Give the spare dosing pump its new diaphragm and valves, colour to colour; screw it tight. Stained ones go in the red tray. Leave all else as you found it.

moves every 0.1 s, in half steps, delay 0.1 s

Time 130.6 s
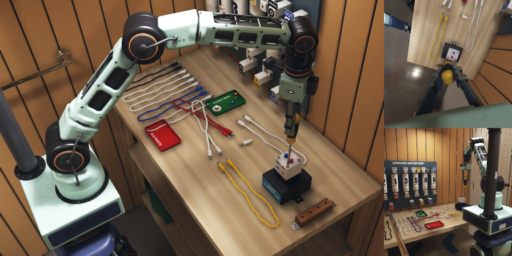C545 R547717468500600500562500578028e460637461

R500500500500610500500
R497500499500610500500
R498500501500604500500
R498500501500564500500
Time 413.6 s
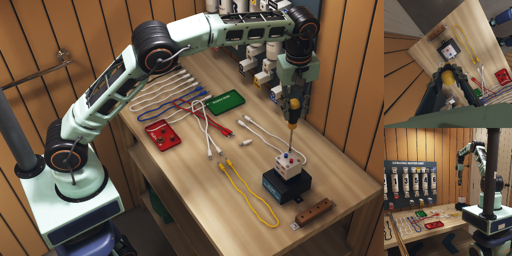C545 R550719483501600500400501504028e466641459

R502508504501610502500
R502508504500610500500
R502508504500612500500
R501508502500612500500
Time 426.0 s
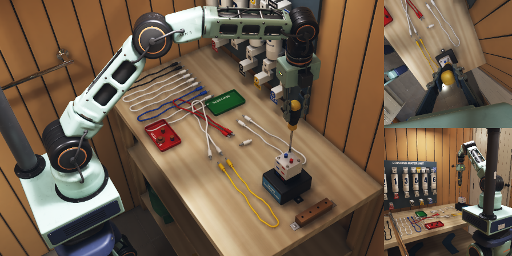C545 R550720483500600501599500512028e463644473

R503506501498614501500
R501506502498612501500
R501506502498604501500
R501506502499564498500
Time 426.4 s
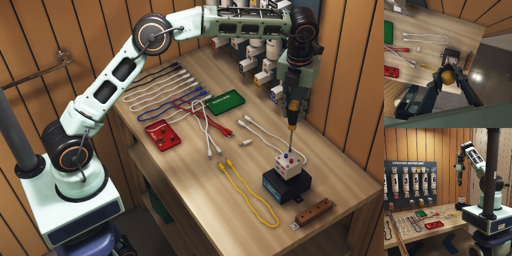C545 R550720483500600501582501443028e463645476

R501506502499524498500
R503506501500506500500
hold
R502506499
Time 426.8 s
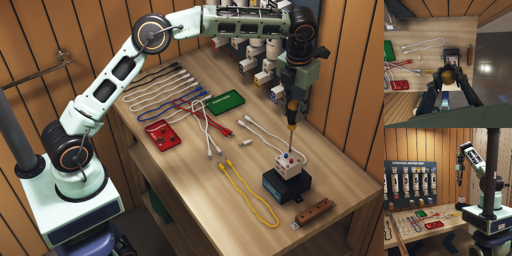C545 R550720483500600500570500428028e463646478

R500504500
R500494500
R501484502500494500500
R500484500499454498500
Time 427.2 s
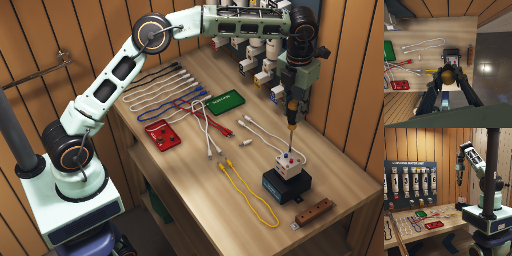C545 R550719483500600500571500429028e463645478

R500494500499412498500
R500500500500394500500
R500498500500392500500
R499498498500390500500
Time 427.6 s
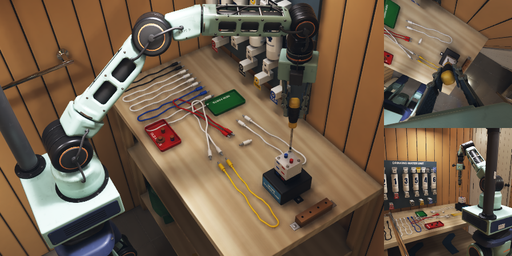C545 R550718483500600500600500495028e463644474

R497500499500388500500
R499500498502392499500
R500500500502390499500
R500498500499388498500
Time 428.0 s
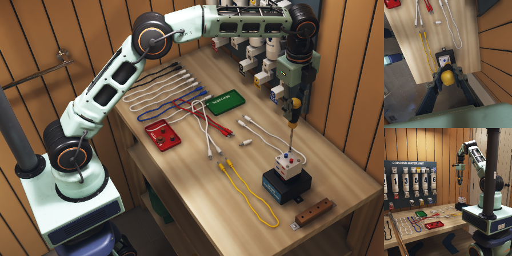C545 R550718483500600501570499571028e463642470

R500500500499390498500
R500500500500392500500
R501498497500392500500
R500498500500390500500
